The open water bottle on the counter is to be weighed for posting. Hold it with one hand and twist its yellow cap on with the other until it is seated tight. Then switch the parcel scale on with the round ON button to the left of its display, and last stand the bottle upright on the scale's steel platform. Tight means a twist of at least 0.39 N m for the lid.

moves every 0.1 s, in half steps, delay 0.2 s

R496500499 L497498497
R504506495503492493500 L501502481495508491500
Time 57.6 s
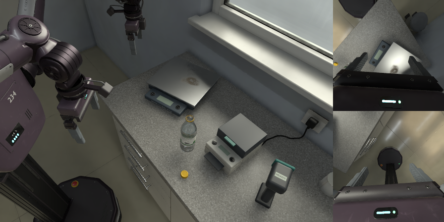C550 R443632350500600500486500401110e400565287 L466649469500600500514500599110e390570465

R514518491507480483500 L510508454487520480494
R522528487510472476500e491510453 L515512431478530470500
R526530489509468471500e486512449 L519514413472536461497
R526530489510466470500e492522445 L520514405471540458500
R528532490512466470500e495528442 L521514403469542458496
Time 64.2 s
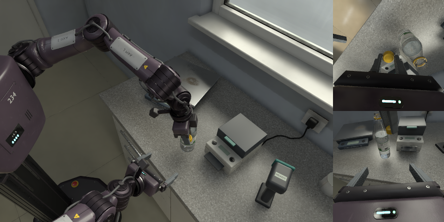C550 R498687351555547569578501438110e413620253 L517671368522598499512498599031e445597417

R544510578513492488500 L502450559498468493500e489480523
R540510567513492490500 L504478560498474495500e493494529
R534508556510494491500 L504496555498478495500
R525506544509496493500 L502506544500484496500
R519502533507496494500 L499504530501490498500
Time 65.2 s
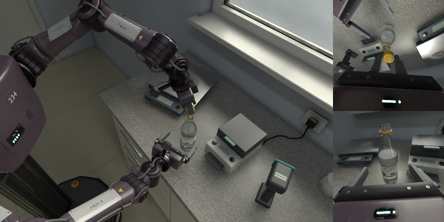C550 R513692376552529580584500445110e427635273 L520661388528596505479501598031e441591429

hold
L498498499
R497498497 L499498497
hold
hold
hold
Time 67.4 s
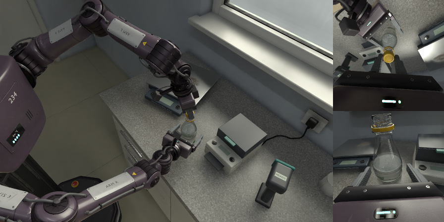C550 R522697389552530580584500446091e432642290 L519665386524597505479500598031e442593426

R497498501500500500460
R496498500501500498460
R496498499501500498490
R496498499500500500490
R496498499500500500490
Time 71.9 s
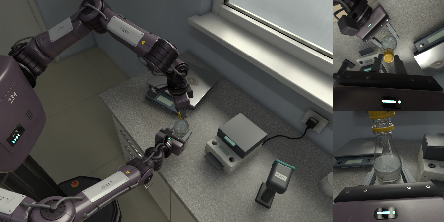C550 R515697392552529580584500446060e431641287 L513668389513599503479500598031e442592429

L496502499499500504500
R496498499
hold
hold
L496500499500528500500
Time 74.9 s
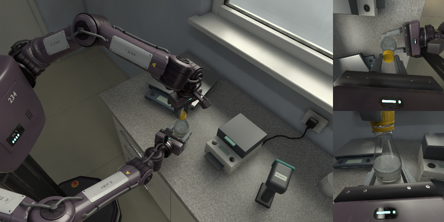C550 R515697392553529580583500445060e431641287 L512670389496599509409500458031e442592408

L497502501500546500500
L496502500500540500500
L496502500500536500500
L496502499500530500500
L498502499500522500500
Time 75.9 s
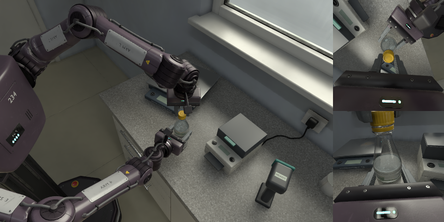C550 R515697392553529579583500444060e431642287 L512670389500599510400500501031e440588411

hold
hold
R496500499500498500528 L496498500500502500520
hold
hold
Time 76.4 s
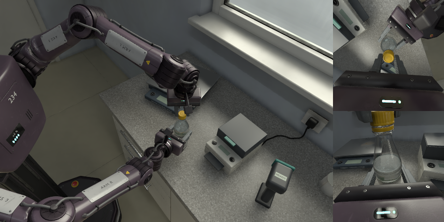C550 R515697392553529580583500445060e431642287 L512670389500599510400500500031e440588410

hold
hold
hold
R496496499500500500512
R490494492 L496486500500502500500
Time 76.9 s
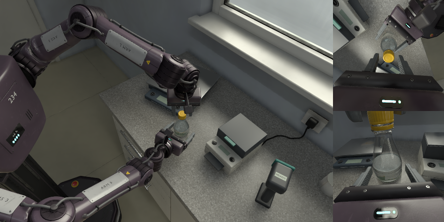C550 R515697392552529580584500445095e431642287 L512670389500599510400500501051e440588410

R485490479 L495468502
R475484464 L485460522499492497500
R467480453501500498505 L472462549497480497500
R464478449 L462480575495470496500
R462478450e480476447 L455502586494464498491
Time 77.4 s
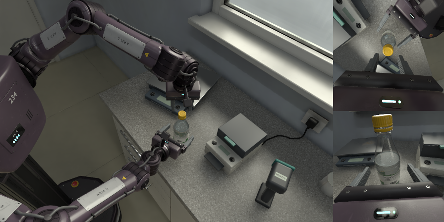C550 R510694385553529580584500445105e429639278 L510662394500600509400501494051e437583417

R463480451e478472448 L457526586494462498500
R465482447499498502504 L461542581495462496483
R468482451 L463550576495464496500
R471482454500500500500 L463554571494464498474
R472486461 L463556571494464498500
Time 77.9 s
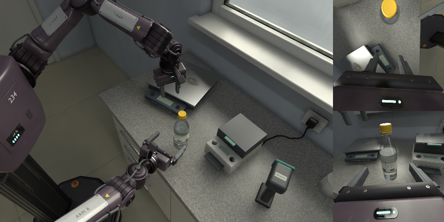C550 R501689371552530580584500445109e422632263 L500670417502600504408503460042e431585446

R478488470 L465556572493464495489
R485492483 L465556572493464495500e472556577
L465556572495464496493e469566574
L465556572495464496500e464562563
L466554570495466496497e461564555
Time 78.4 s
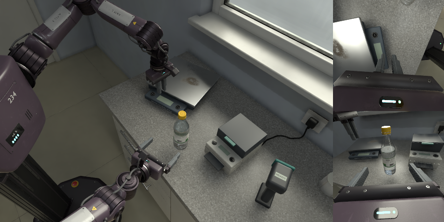C550 R496687364552530580584500445109e417630256 L490686437505600499428503431010e422599469

R499498497 L466550564494468498500e460556547
L469544557496470499495e464548535
L475538548497474497500e467542528
L480538539497478497500e472536521
L484532528499484497500e485526511
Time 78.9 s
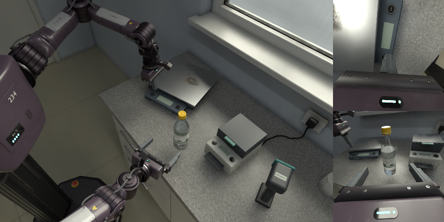C550 R496687364552530580584500445109e417630257 L482701456509600496453500411000e409614483

L488526519498488499500e491518507
L494514510498492499500
hold
L496498499
hold
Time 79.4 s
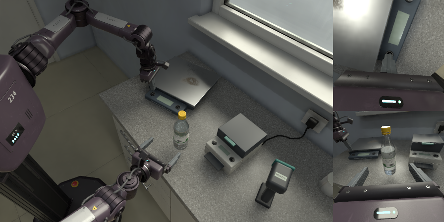C550 R497687364552530580584500445109e417630257 L481706460510599495461499408000e405619485

hold
L495506496502498501500
L494520493
L494526493
L495524496e507512498
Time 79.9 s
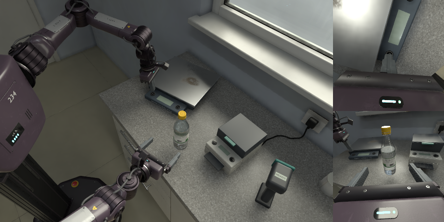C550 R496687364552530580584500445109e417630257 L480709459509599496462500408000e406619485

L496520499
L496516499
L498508499
hold
L498494499
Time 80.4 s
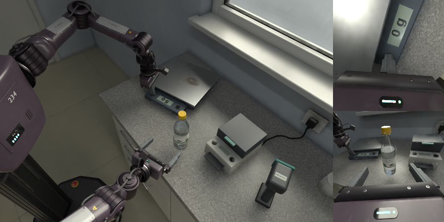C550 R496687364552530580584500445109e417630257 L480714459509599496462500408000e407621485

L498480499
L498464499
L497454497
L495464496
hold
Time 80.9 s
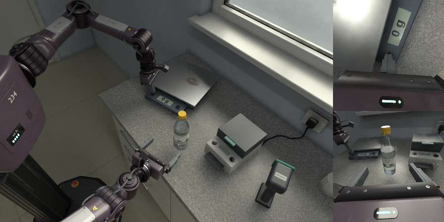C550 R497687365552530580584500445109e417630257 L480706459510599496462500408000e405620485

L499496497
L498498499
L498496499
L503478488500500496500
L508452473498500493512
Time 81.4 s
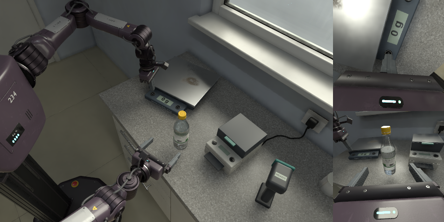C550 R497687364552530580584500445109e417630257 L480706459509599496462500408000e405620485

L515436452496502490500
L525428432494504487524
L532428420494504487500
L533432416494504487537
L533432416494502487500e536464475
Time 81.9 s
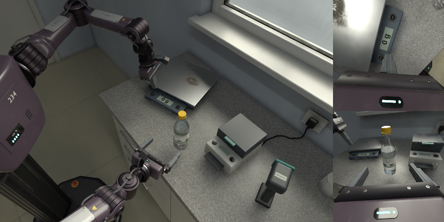C550 R496687364552530580584500445109e417630257 L486689445519598492460500408005e407617484

R496498499 L533432416493502486530
L531430416493504486500
L531430416494504487514
L534434414494504487500
L535438413493504486504
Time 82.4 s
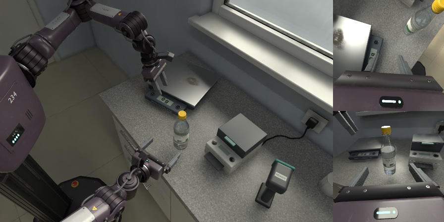C550 R496687364552530580584500445109e417630256 L497669420532594485457500410062e416608477

L534450414493504486500
L532466418494502487500e536472458
L528482425496502490500e536480458
L524492434496502490500e534494464
L519498447497502492500e527498470
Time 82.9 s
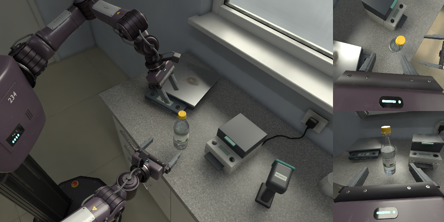C550 R496687364552530580584500445109e417630257 L506659398541589479454500411066e425601467

L514498460498502495500e520496476
L507500477497500497500
L501498492499500497500
hold
L496498499
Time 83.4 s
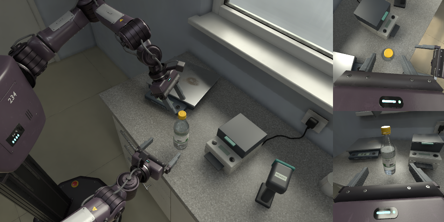C550 R496687364552530580584500445109e417630256 L509660390544587477454501411066e429601462

L496500499500500500496
L501512498
L506530496498500499488
L509540495
L511540494499500502486
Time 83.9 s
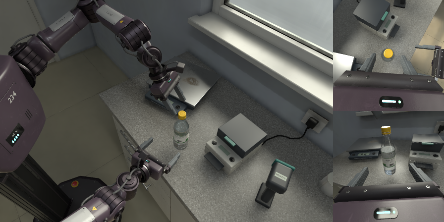C550 R496687364552530580584500445109e417630257 L510663390545586477453500412064e430602462

L511532494
L509522493500502500460
L502512494501502498460
L500504496501500498465
hold
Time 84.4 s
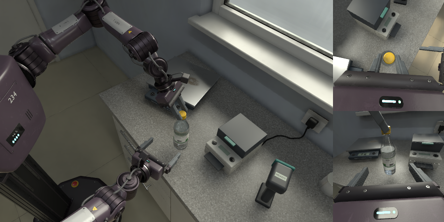C550 R496687364552530580584500445109e417630257 L513671388544587476453500412031e433605460

hold
L500486500
L499468502
L498444506498498499500
L495428517498496499500
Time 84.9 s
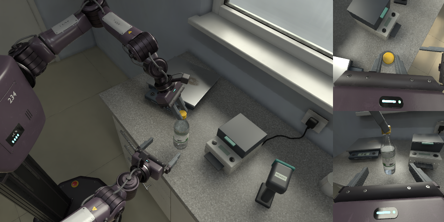C550 R497687364552530580584500445109e417630257 L514667389544587477453500412031e433604460

L496422543501490498500e482472508
L499426568501482498500e475472514
L501446589500476500500
L503466602500476500500
L501482610500476500500
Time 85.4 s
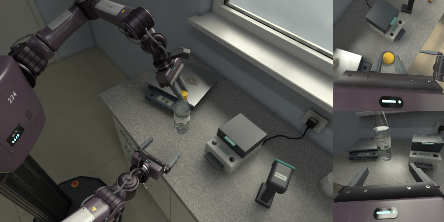C550 R496687364552530580584500445109e417630256 L514650406547587483467500406031e426598465

L501492612500476500500
L501496610500476500500
L500494608500476500500e474504522
L500494608503478499500e474496518
L501494606503478499500e477498515
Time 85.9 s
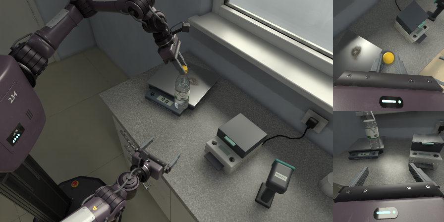C550 R497687365552530580584500445109e417630256 L515649434549587492487499401031e417602474

L499496601500478500500
L499494594500480500500
L499494584501482498500
L500494575501482498500
L498496566500484500500
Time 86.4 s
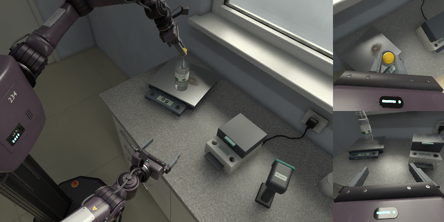C550 R497687365552530580584500445109e417630256 L517649464550587503508499400031e412604478

L497500557500488500500
L497508546501490498500
L497512535503490499500
L497512525502492501500
L497510514500494500500
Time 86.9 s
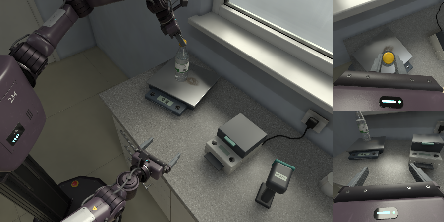C550 R496687365552530580584500445109e417630256 L517652478549587509519500402031e411606480

L496504505
L496496500
hold
hold
hold
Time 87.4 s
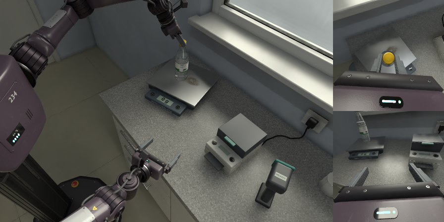C550 R496687364552530580584500445109e417630256 L517654480548587510521500402031e411607480

hold
L495494496
L496494494
hold
hold
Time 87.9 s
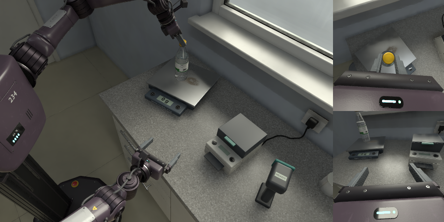C550 R497687364552530580584500445109e417630256 L517654480548587510521500402031e411607480

hold
L496502499501500498500
L496510499
L496512499
L496510499
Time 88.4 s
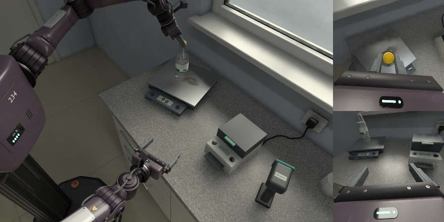C550 R496687364552530580584500445109e417630256 L517655480549587510521500402031e411607480

L495506496
L495502496
hold
hold
L496498499
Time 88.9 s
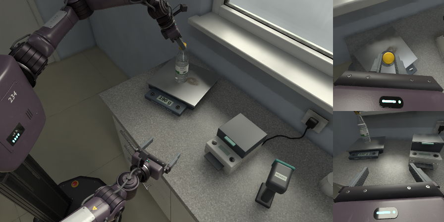C550 R496687364552530580584500445109e417630256 L517657480549587510521500402031e410608481

hold
L496496499
hold
hold
hold
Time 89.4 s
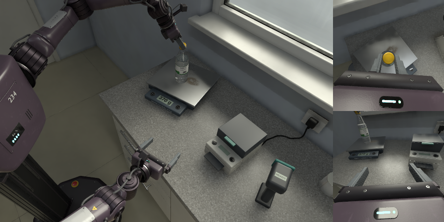C550 R496687364552530580584500445109e417630256 L517657480549587510521500402031e410608481

L497498497500500500524
hold
hold
hold
hold
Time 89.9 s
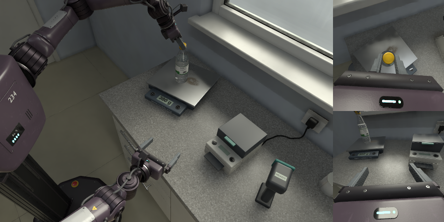C550 R496687364552530580584500445109e417630256 L517658480549587510521500402031e410608481

hold
hold
hold
L496496499500500500505
L491488496
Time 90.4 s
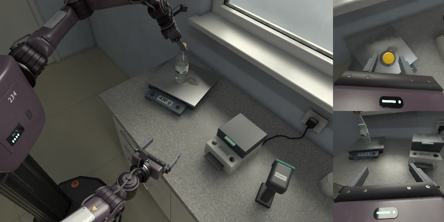C550 R496687364552530580584500445109e417630256 L517658480549587510521500402055e411608481

L481474494501502498508
L469458492
L461446491500500500504
L455442489
L453446488502500501503e482476502
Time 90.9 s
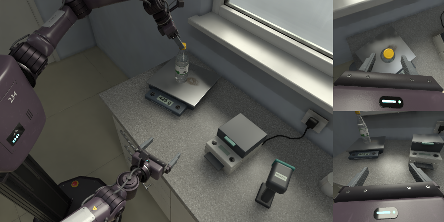C550 R496687364552530580584500445109e417630256 L511648478550586510520500402072e407608482

L457452489e475460499
L463456490e474456496
L468466494e478464496
L472474495e483472495
L483484495e491480494
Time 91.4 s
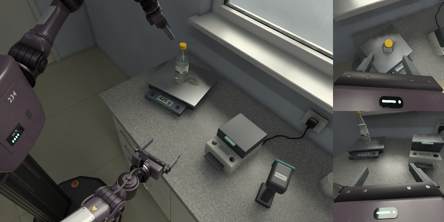C550 R496687364552530580584500445109e417630256 L501637476549586511520501402075e399601483

L493492497500500500503
hold
hold
hold
hold
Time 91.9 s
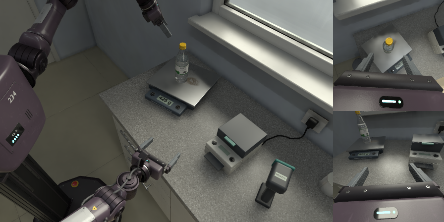C550 R497687364552530580584500445109e417630257 L500635476549586511520501402078e397599483

hold
hold
hold
hold
hold
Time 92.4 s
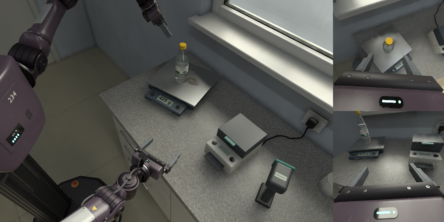C550 R496687364552530580584500445109e417630256 L500635476549586511520501402078e397599483

hold
hold
hold
hold
hold
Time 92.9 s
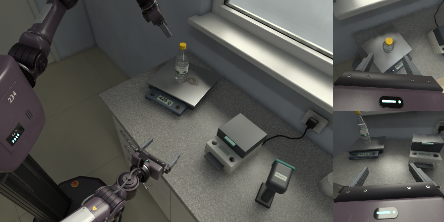C550 R496687364552530580584500445109e417630256 L500635476549586511520501402078e397599483

done
